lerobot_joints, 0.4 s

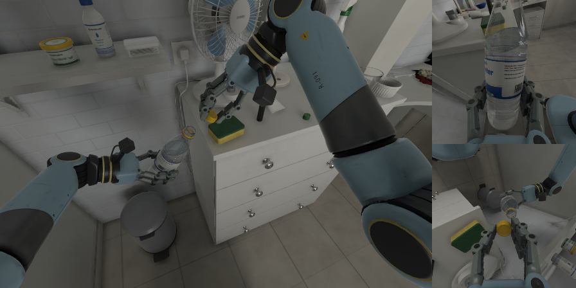R joints 13 5 110 -142 105 -151, 456 -140 1085, 20 53 -82, 16 81 56, 30. L joints 25 -6 43 62 -71 60, 494 -25 909, 9 -89 -45, -98 1 -22, 55. Torso joints 654. Head -21 46. Camera 146 -29 1334, 64 -25 -72, -37 -93 0
{"right_j1.pos": 12.8, "right_j2.pos": 4.6, "right_j3.pos": 109.8, "right_j4.pos": -141.9, "right_j5.pos": 104.7, "right_j6.pos": -151.5, "right_grip.pos": 29, "left_j1.pos": 25.0, "left_j2.pos": -6.0, "left_j3.pos": 42.7, "left_j4.pos": 62.4, "left_j5.pos": -71.1, "left_j6.pos": 60.0, "left_grip.pos": 53, "t1.pos": 653.6, "pan.pos": -21.5, "tilt.pos": 46.1}

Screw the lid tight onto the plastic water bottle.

{"right_j1.pos": 13.2, "right_j2.pos": -1.3, "right_j3.pos": 108.7, "right_j4.pos": -148.0, "right_j5.pos": 106.8, "right_j6.pos": -157.9, "right_grip.pos": 0, "left_j1.pos": 24.9, "left_j2.pos": -6.0, "left_j3.pos": 42.9, "left_j4.pos": 62.5, "left_j5.pos": -71.3, "left_j6.pos": 60.1, "left_grip.pos": 44, "t1.pos": 653.7, "pan.pos": -21.5, "tilt.pos": 46.1}
